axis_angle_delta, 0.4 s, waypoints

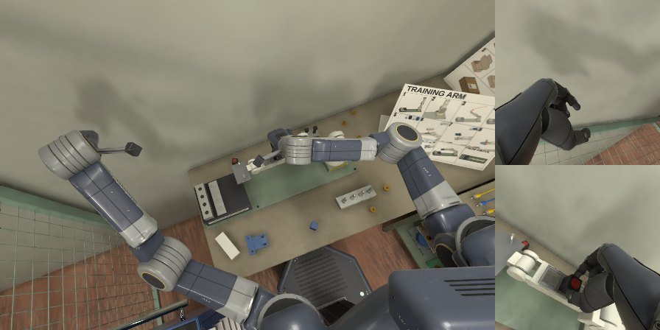R 542 54 299, 0 1 -100, 100 0 0, 11, tips 15 27 124, 15 63 125, 7 45 63, -10 42 56, -22 42 51. L 592 541 544, 0 50 -87, -100 1 0, 21, tips 15 -21 125, 15 -72 126, 6 -44 75, -10 -40 66, -21 -39 60. Base. Camera 188 187 1065, 41 -3 -91, -34 -93 -13

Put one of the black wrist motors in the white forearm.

right position: 0.0 0.0 -0.9; rotation: -0.97 -0.23 -0.09 0.7; gripper: 0.0; thumb: 0.2 1.7 -0.5; index: 0.3 -1.7 -0.5; middle: 0.0 0.0 0.0; ring: 0.0 -0.1 0.1; little: 0.0 0.0 0.0
left position: 0.0 0.0 0.0; rotation: 0.92 0.27 0.28 0.4; gripper: 2.2; thumb: 0.0 0.1 0.0; index: 0.0 0.0 0.0; middle: 0.0 0.0 0.0; little: 0.0 0.0 -0.1
base: 0.0 0.1 0.0
